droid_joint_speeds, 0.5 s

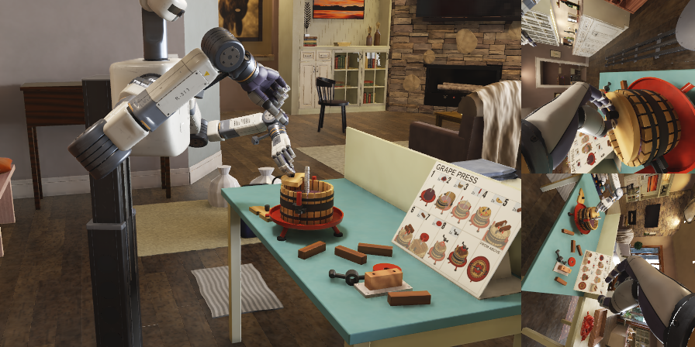R joints -22 77 59 111 120 -81 -83, 428 -420 527, 67 1 -74, 2 100 3, 16, tips 15 25 124, 16 69 125, 7 44 74, -10 40 66, -22 39 59. L joints -1 51 2 113 92 -73 -103, 457 284 223, 56 -17 -81, 29 96 0, 13, tips 16 -31 124, 23 -60 126, 6 -58 125, -10 -43 56, -22 -42 51. Torso joints 819. Base. Camera 432 -1639 714, -4 97 -25, 100 4 0

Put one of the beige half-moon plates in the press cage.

[0.00, 0.00, 0.01, 0.01, 0.00, 0.00, 0.00, 0.83, 0.000, 0.000, 0.000, 0.000, 0.000, 0.000, 0.000, 0.000, 0.000, 0.000, 0.000, 0.000, 0.000, 0.000, 0.000, 0.16, -0.03, -0.21, -0.12, -0.11, -0.04, -0.02, 1.00, -0.002, 0.000, 0.000, 0.000, 0.000, 0.000, 0.000, 0.000, 0.000, 0.000, 0.000, 0.000, 0.000, 0.000, 0.000, 0.000, 0.000, 0.000, 0.000]
